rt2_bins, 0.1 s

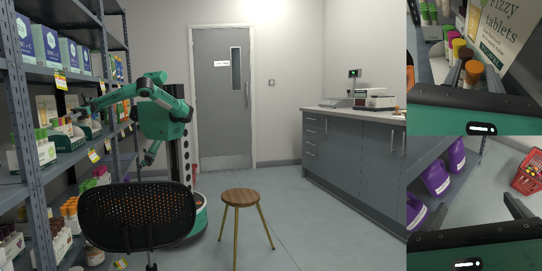R -68 -346 532, -43 -70 -57, -90 32 29, 110. L 744 -63 1064, 95 20 -25, 20 -98 0, 46. Base. Camera 1530 1391 1170, -81 -56 -17, -56 83 -5

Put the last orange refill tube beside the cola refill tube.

0 128 128 128 128 128 128 0 124 127 130 128 128 128 148 128 128 128
